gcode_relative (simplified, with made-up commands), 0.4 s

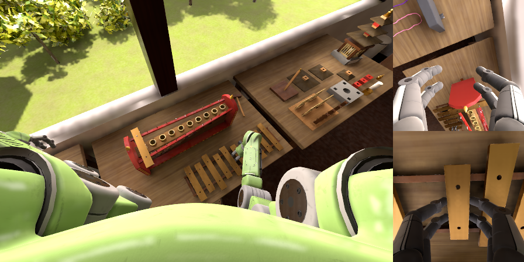R 379 -282 21, 0 -1 -100, -50 86 0, 38, tips 18 -27 146, 18 27 146, -18 27 146, -18 -27 146. L 260 600 387, 0 0 -100, 99 15 0, 64, tips 18 40 147, 18 -39 146, -18 -39 146, -18 40 146. Base. Head 0 63. Camera 95 2 928, 45 0 -89, 0 -100 0

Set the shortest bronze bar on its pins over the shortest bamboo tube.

T1 G91 G1 X0.1 Y0.4 Z11.9 A0.0 B0.0 C0.0 S21.5
T1 M100 (thumb) 0.0 6.5 -3.4
T1 M100 (index) 0.0 -9.7 -3.5
T1 M100 (middle) 0.0 -9.9 -4.3
T1 M100 (ring) 0.0 9.8 -4.3
T2 G91 G1 X0.0 Y0.0 Z0.0 A0.0 B0.0 C0.0 S64.1
